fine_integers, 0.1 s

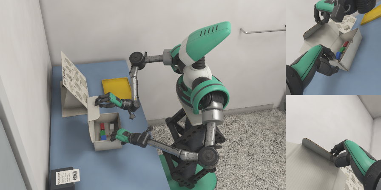R 593 -25 1082, 96 -6 -27, 27 -2 96, 0, tips 16 46 121, 24 57 125, 4 58 125, -10 42 56, -22 42 51. L 497 129 931, 28 -32 -90, -60 68 -43, 31, tips 15 -24 125, 21 -70 126, 4 -70 126, -12 -71 122, -27 -72 109. Base. Camera 659 1248 2150, -20 -76 -62, -97 23 3
59334,-2483,108181,14390,13557,10301,0,1554,4576,12095,2445,5750,12529,383,5772,12503,-1044,4192,5621,-2196,4207,5088,49679,12883,93109,-10352,27325,-6190,3128,1513,-2371,12464,2092,-6952,12573,448,-7046,12557,-1246,-7060,12151,-2735,-7245,10903,0,0,0

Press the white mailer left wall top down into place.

58930,-2460,108365,14796,13901,9970,0,1599,5027,11845,2428,5553,12430,427,5577,12404,-992,4196,5669,-2127,4124,5139,49692,12909,92602,-10401,27430,-6063,3088,1468,-2386,12499,2091,-6951,12575,457,-6878,12589,-1250,-7071,12155,-2743,-7316,10902,-4,-2,0
